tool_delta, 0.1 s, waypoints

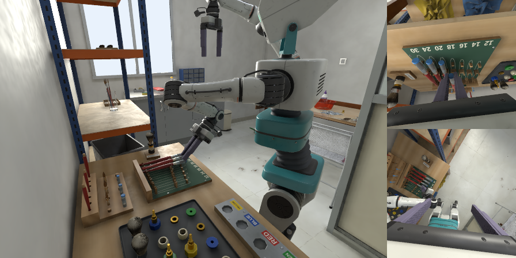R 95 -22 1068, 0 100 0, 62 0 78, 128. L -55 438 821, -62 72 -31, 49 4 -87, 15. Base. Camera 1316, -1 34 94, 100 2 0

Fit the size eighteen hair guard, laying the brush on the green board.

R500501500 L512507505500498506485 B500500500
